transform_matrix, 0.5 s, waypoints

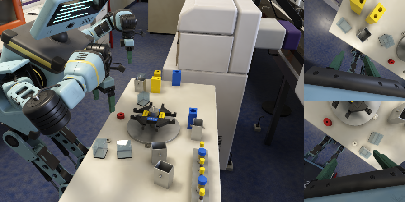R 355 -161 197, 1 0 -100, 77 -63 0, 110. L 330 321 194, 0 0 -100, 36 -93 0, 59. Base. Camera 695 -970 727, -15 84 -52, 98 18 1
right matrix: 0.634 0.773 0.007 0.355 0.773 -0.634 0.005 -0.161 0.008 0.002 -1.000 0.197; gripper: 0.110
left matrix: 0.935 0.356 0.001 0.330 0.356 -0.935 -0.004 0.321 -0.001 0.004 -1.000 0.194; gripper: 0.059
base: 0.000 0.000 0.000

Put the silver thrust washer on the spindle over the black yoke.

right matrix: 0.635 0.773 0.006 0.354 0.773 -0.635 0.002 -0.159 0.006 0.003 -1.000 0.084; gripper: 0.044
